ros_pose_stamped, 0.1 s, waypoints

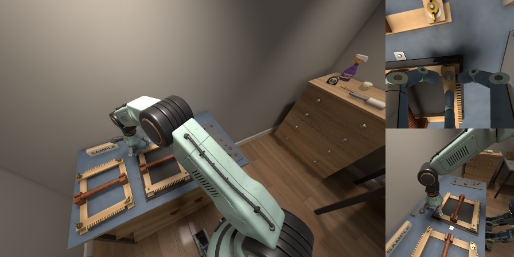R 559 273 59, 0 0 -100, 81 -58 0, 36, tips 0 -29 132, 21 12 132, -22 13 133. Base. Camera 44 177 710, 61 -28 -74, -42 -91 0
pose: {position: {x: 0.5591, y: 0.2727, z: 0.0590}, orientation: {x: -0.889, y: -0.457, z: 0.000, w: 0.000}}
gripper: {position: 0.0360}
thumb: {thumb_x: 0.0000, thumb_y: -0.0286, thumb_z: 0.1321}
index: {index_x: 0.0209, index_y: 0.0120, index_z: 0.1324}
middle: {middle_x: -0.0220, middle_y: 0.0125, middle_z: 0.1327}
base: {forward: 0.0000, left: 0.0000, turn_left: 0.000}

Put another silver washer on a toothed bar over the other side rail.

pose: {position: {x: 0.5602, y: 0.2513, z: 0.0780}, orientation: {x: -0.889, y: -0.459, z: 0.000, w: 0.001}}
gripper: {position: 0.0309}
thumb: {thumb_x: 0.0000, thumb_y: -0.0236, thumb_z: 0.1321}
index: {index_x: 0.0179, index_y: 0.0100, index_z: 0.1314}
middle: {middle_x: -0.0190, middle_y: 0.0115, middle_z: 0.1317}
base: {forward: -0.0003, left: -0.0006, turn_left: -0.001}
